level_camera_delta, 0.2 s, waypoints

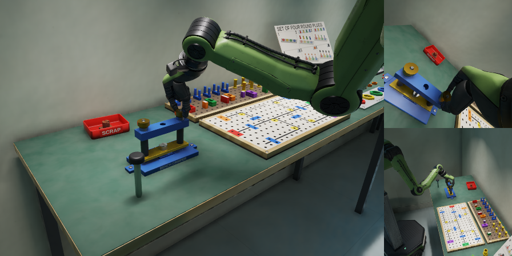R -23 291 728, 15 98 12, -61 0 79, 12, tips 15 28 124, 15 66 125, 6 44 72, -10 40 64. Base. Camera 1174, 1 42 91, 100 -2 0

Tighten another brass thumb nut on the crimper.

R500499500497512505488t502521493i504478492m500500497r500500497 B500500500
